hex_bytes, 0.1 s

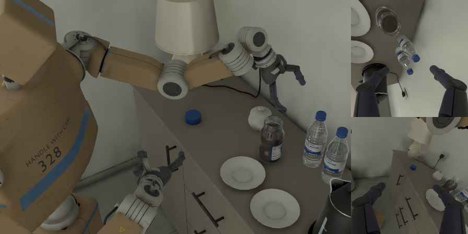R -96 882 854, 10 38 92, 96 -29 1, 105, tips 0 -62 146, 0 61 147. L 303 806 1029, 56 83 -4, 62 -38 69, 90, tips 0 53 146, 0 -53 147. Camera 1103, -4 65 76, 100 6 0

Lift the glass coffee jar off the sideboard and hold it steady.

7EF80883179E8498462928008008008008008007FC8017F580481BAA44A0800800800800800800
